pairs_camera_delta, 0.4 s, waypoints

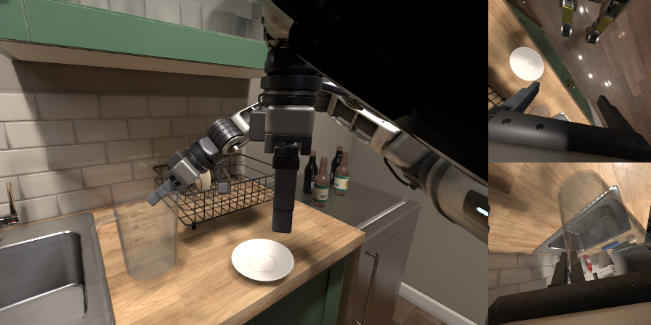R -198 79 515, -76 65 9, 4 19 -98, 6. L 50 48 308, -2 96 27, -15 27 -95, 110. Camera 390, 2 -96 -27

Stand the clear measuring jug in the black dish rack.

R: position x=+25 y=-36 z=+23 rotation rx=-0.8 ry=+4.0 rz=+1.2 grip=-6 | L: position x=+0 y=+0 z=+0
